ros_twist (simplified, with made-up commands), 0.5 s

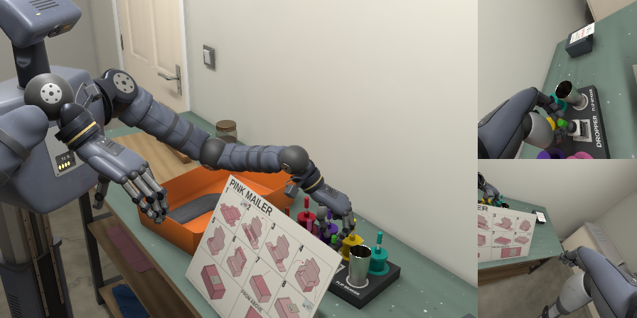R 459 -200 1321, 0 0 -100, 97 26 0, 96, tips 15 -12 123, 21 106 124, 4 106 125, -13 107 122, -28 104 102. L 671 301 1020, 2 6 -100, -99 -13 -3, 17, tips 15 -31 124, 24 -63 126, 6 -63 126, -10 -40 65, -21 -39 59. Base. Camera 982 -782 1783, -42 79 -44, 89 46 -2

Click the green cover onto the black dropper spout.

right_twist: {linear: {x: 0.000, y: 0.000, z: 0.000}, angular: {x: 0.00, y: 0.00, z: 0.00}}
right_gripper: {position: 0.096}
right_thumb: {thumb_x: 0.000, thumb_y: 0.000, thumb_z: 0.000}
right_index: {index_x: 0.000, index_y: 0.000, index_z: 0.000}
right_middle: {middle_x: 0.000, middle_y: 0.000, middle_z: 0.000}
right_ring: {ring_x: 0.000, ring_y: 0.000, ring_z: 0.000}
right_little: {little_x: 0.000, little_y: 0.000, little_z: 0.000}
left_twist: {linear: {x: 0.003, y: -0.002, z: 0.024}, angular: {x: 0.00, y: 0.00, z: 0.00}}
left_gripper: {position: 0.018}
left_thumb: {thumb_x: 0.000, thumb_y: 0.000, thumb_z: 0.000}
left_index: {index_x: 0.000, index_y: 0.000, index_z: 0.000}
left_middle: {middle_x: 0.000, middle_y: 0.000, middle_z: 0.000}
left_ring: {ring_x: 0.000, ring_y: 0.000, ring_z: 0.000}
left_little: {little_x: 0.000, little_y: 0.000, little_z: 0.000}
cmd_vel: {linear: {x: 0.000, y: 0.000}, angular: {z: 0.000}}
